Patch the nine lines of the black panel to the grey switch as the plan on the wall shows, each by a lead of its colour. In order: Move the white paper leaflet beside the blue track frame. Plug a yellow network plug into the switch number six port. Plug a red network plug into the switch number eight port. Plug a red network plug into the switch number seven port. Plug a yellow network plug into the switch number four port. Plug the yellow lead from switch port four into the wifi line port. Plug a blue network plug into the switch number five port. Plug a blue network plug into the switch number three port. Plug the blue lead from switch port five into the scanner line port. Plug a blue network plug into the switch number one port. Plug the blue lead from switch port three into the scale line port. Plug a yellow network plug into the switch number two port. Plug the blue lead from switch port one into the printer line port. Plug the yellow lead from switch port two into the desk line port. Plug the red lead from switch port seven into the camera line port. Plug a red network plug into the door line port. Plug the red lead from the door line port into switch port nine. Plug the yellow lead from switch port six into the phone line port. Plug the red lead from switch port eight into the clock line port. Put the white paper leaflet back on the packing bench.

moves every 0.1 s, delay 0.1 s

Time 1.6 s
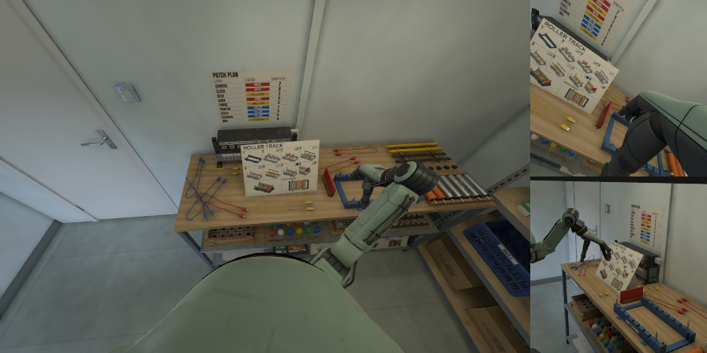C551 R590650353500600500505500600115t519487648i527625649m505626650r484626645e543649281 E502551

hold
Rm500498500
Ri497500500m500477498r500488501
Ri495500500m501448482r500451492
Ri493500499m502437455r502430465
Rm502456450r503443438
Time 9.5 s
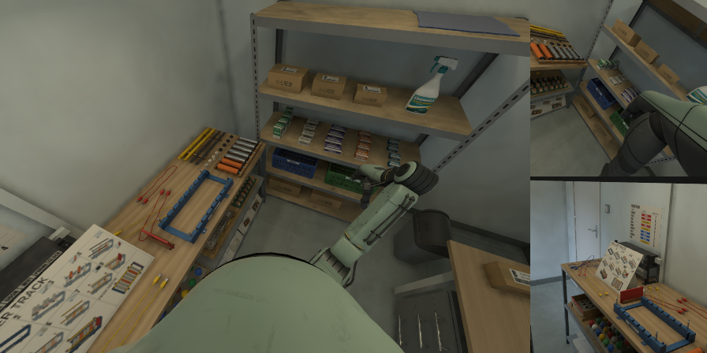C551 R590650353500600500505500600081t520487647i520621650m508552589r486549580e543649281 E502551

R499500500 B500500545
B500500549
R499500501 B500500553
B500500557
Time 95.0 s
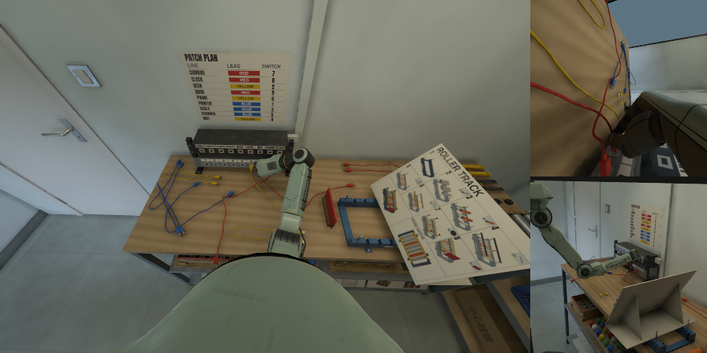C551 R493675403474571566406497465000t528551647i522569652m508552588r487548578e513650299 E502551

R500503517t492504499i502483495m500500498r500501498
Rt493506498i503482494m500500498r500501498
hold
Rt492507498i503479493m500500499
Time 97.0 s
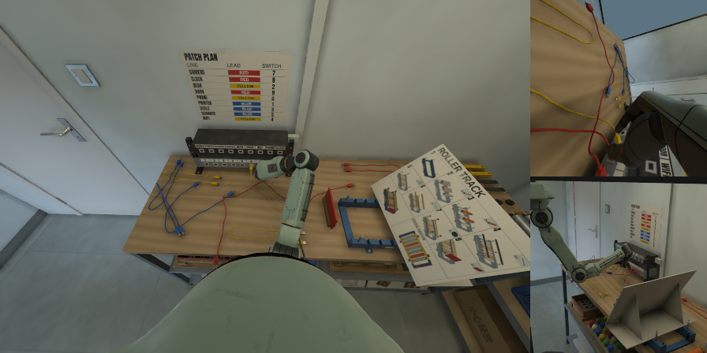C551 R498666387488577562402500480014t519533649i520579650m508552590r487548579e512656289 E502551

R513490472491513496500i500501500
R511493477492510496500
R508496483494507497500
R505498490496505499500
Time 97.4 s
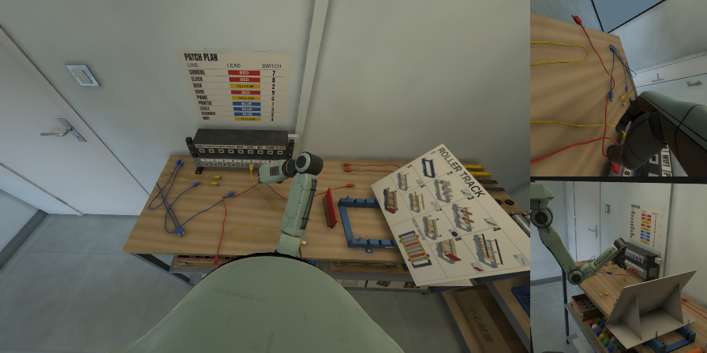C551 R504663376502585553400505497017t520531649i520581650m508552590r487548579e511658284 E502551

hold
hold
hold
R500498500
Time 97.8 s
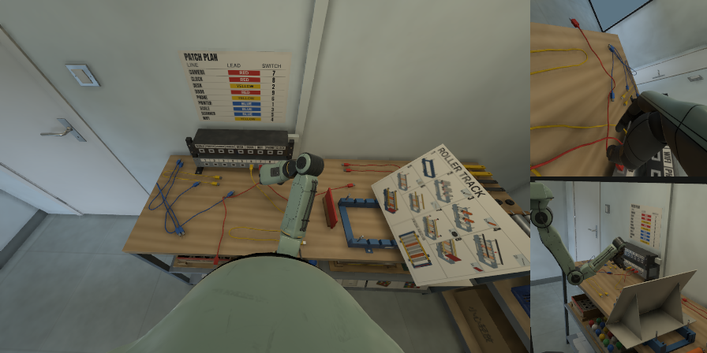C551 R505662374504586551400505500017t520531649i520581650m508552590r487548579e511659283 E502551

R500494500e500495500
R500489500e500489500
R500483500e500483500
R500479500e500480501
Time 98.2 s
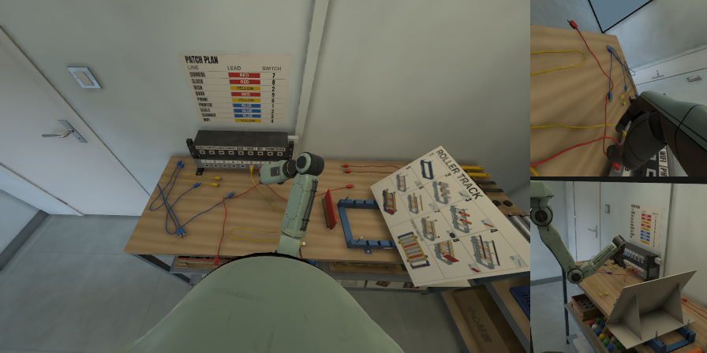C551 R505662374504586551400505500017t520531649i520581650m508552590r487548579e511659283 E502551

R500474500e500478502
R500475500e500478502
R500479500e500479500
R500481500e499480499
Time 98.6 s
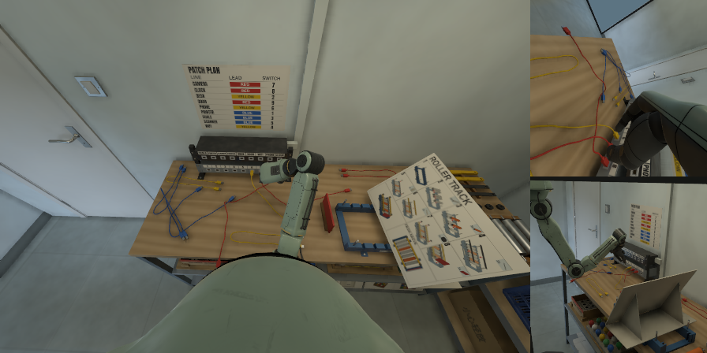C551 R505660374504586551400505500017t520531649i520581650m508552590r487548579e511659284 E502551

R500480500e499480499
R500479500e500480500
R500481500e499481500
R500481500e500481500
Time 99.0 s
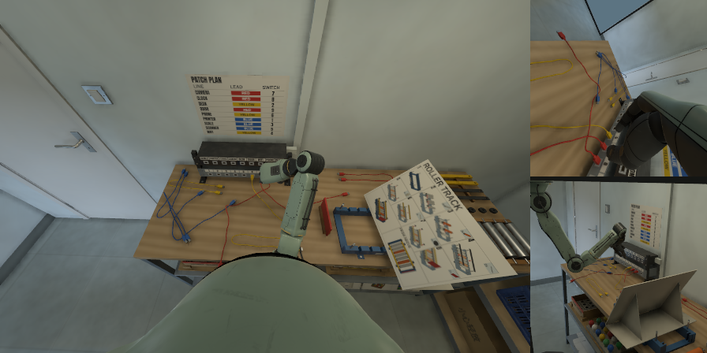C551 R505660374504586551400505500017t520531649i520581650m508552590r487548579e511659284 E502551

R500482500e499481499
R500480500e500480500
R500479500e500480500
R500479500e500480500
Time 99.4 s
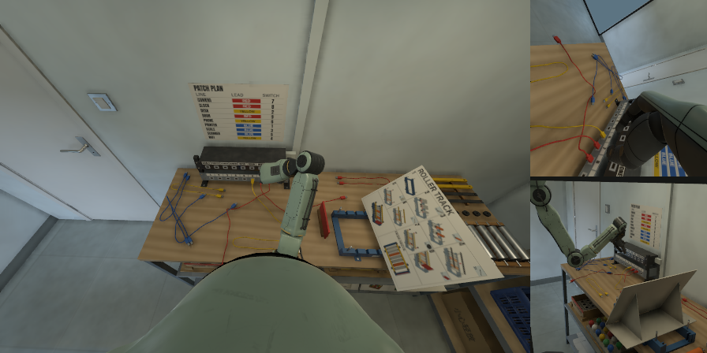C551 R505660374504586551400505500017t520531649i520581650m508552590r487548579e511659284 E502551

R500481500e499480499
R500481500e499480499
R500481500e499480499
R500483500e499481498
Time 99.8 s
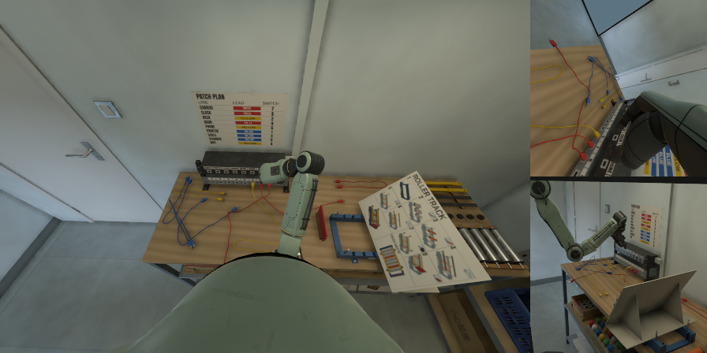C551 R505661374504586551400505500017t520531649i520581650m508552590r487548579e511659284 E502551

R500489500e499485497
R500495500e499493498
hold
hold
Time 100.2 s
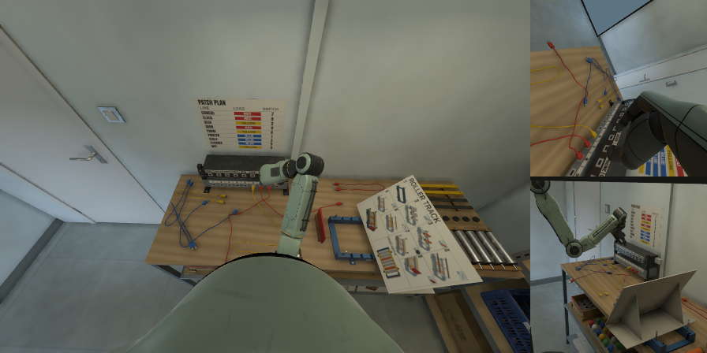C551 R505663374504586551400505500017t520531649i520581650m508552590r487548579e511659283 E502551

B498500500
B489500500
B479500500
B476500500
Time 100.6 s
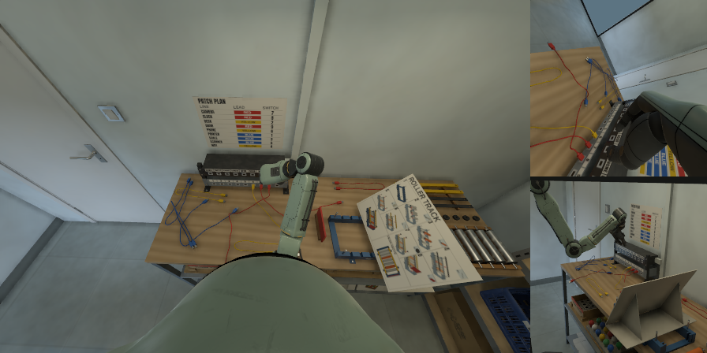C551 R505663373504586550400505500017t519531649i520581650m508552590r487548579e511658282 E502551

B484500500
B495500499
R500503506 B501500495
B501500490
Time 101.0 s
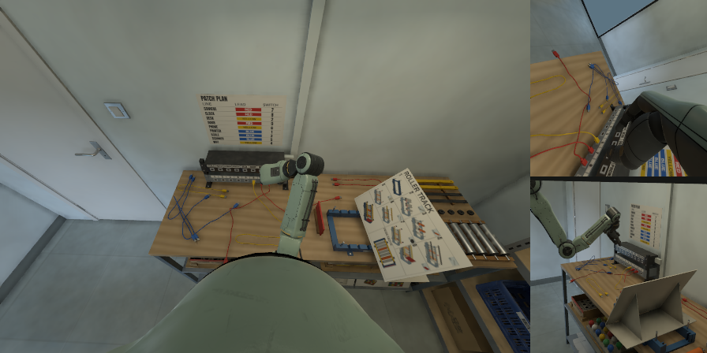C551 R505662375504586552400505500017t520531649i520581650m508552590r487548579e511659285 E502551

B500500485
B500500480
B500500475
B500500471
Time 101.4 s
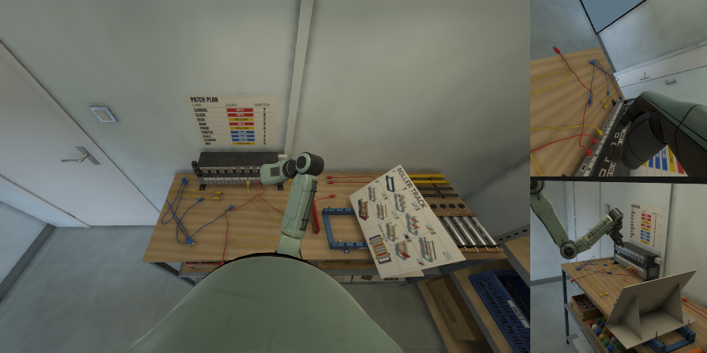C551 R505662374504586551400505500017t520531649i520581650m508552590r487548579e510659284 E502551

R501502503 B500500467
B500500463
B500500459
B500500455
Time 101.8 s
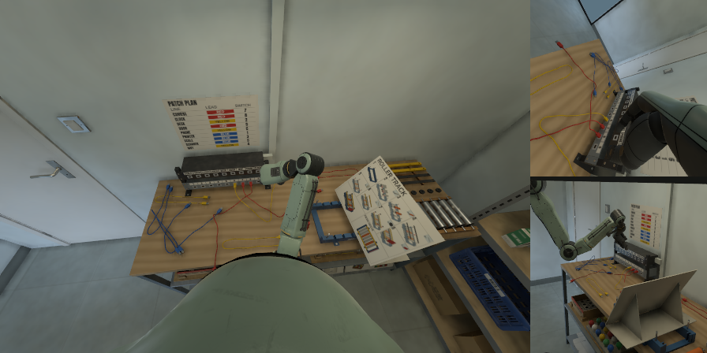C551 R505663373504586551400505500017t520531649i520581650m508552590r487548579e510658282 E502551

B500500451
R500500501 B500500448
B500500445
B500500442
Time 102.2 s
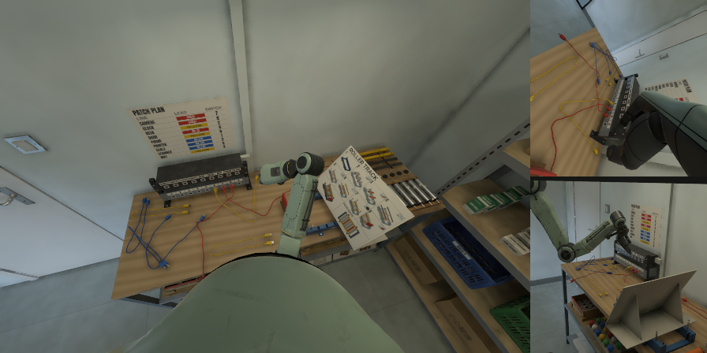C551 R505662374504586551400505500017t520531649i520581650m508552590r487548579e510659283 E502551

R501499499 B500500439
B500500437
B500500435
B500500433
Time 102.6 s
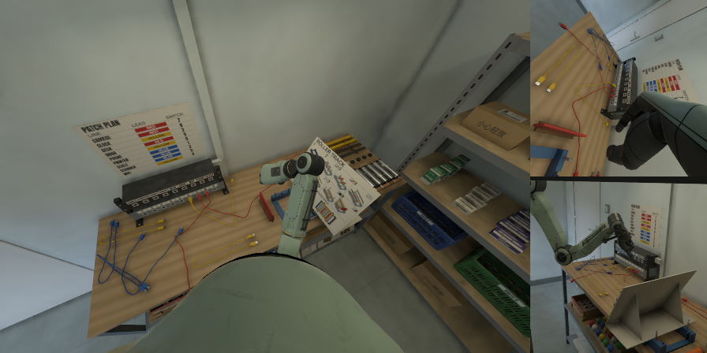C551 R505662374504586551400505500017t520531649i520581650m508552590r487548579e509658284 E502551

B500500432
B500500431
B500500431
B500500430
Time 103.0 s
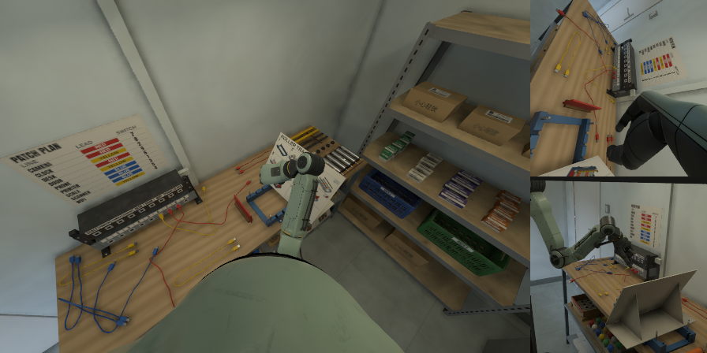C551 R505662374504586551400505500017t520531649i520581650m508552590r487548579e510658283 E502551

B500500430
R500500500 B500500431
B500500432
B500500432
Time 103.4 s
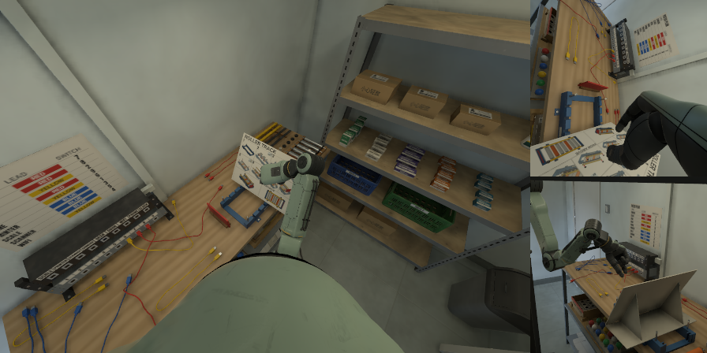C551 R505662374504586551400505500017t520531649i520581650m508552590r487548579e510658283 E502551

B500500433
B500500436
B500500438
B500500440
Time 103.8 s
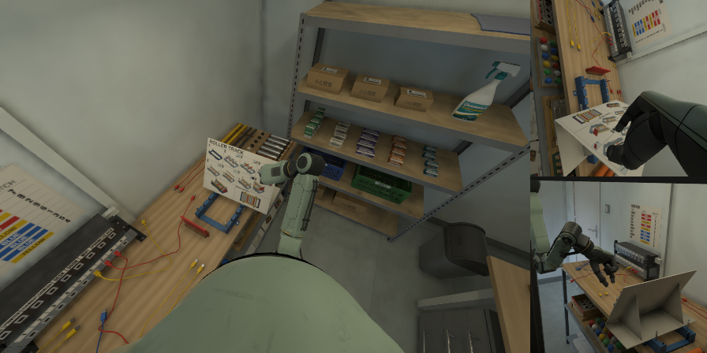C551 R505662374504586551400505500017t520531649i520581650m508552590r487548579e510658283 E502551

B500500442
B500500445
B500500448
R499500500 B500500452
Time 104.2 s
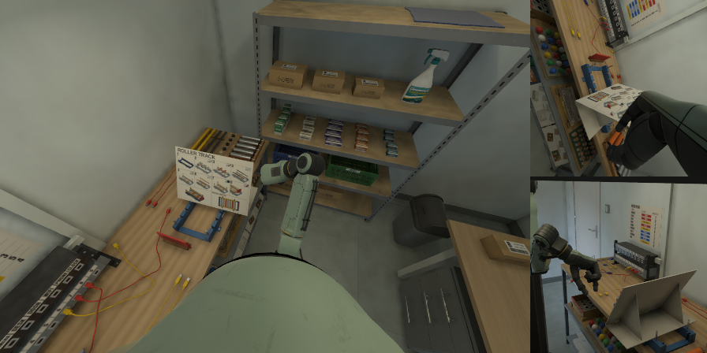C551 R505662374504586551400505500017t520531649i520581650m508552590r487548579e510658283 E502551

B500500456
B500500459
B500500463
B500500468
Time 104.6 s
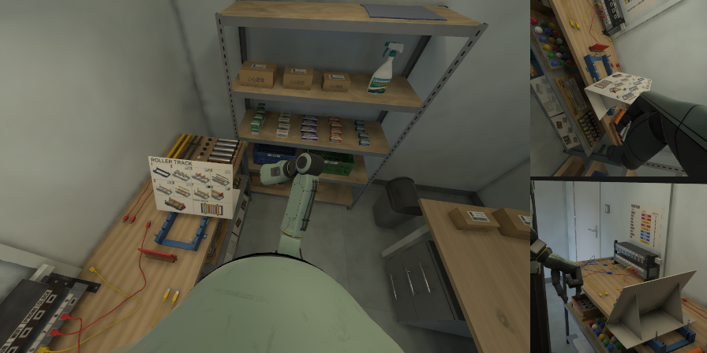C551 R505662374504586551400505500017t520531649i520581650m508552590r487548579e510658283 E502551

B500500472
R499500500 B500500477
B500500481
B500500486
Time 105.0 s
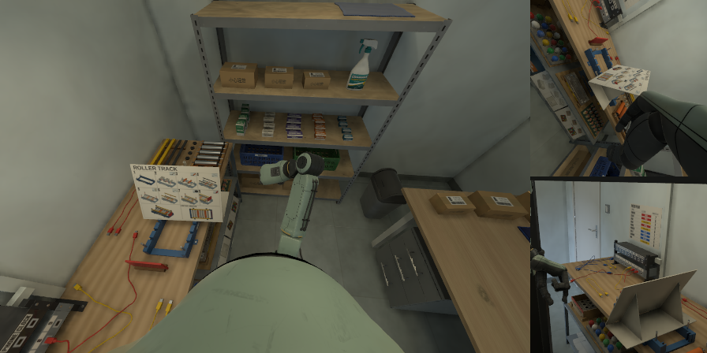C551 R505662374504586551400505500017t520531649i520581650m508552590r487548579e511658283 E502551

R499500500 B500500491
B500500496
B496500499
B488500500
